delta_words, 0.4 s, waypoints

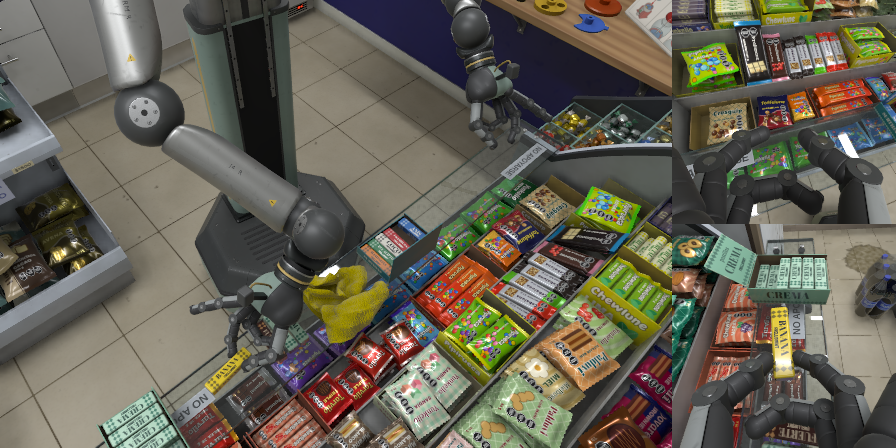R -135 770 313, -52 64 -56, -73 0 68, 15, tips 0 -18 145, 23 104 128, 0 15 147, -23 -22 97. L 357 724 767, 30 61 -73, -92 -1 -39, 27, tips 0 23 145, 23 -104 128, 0 -21 147, -23 22 98. Base. Camera 845, 2 80 60, 100 -2 0

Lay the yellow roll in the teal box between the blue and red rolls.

R right 28 up 19 away 72 tipaway 3 ccw 14 close 15t500509497i500500500m500486495r500500500 L left 1 open 1t500501500i500500500m500500500r500500500 B500500500
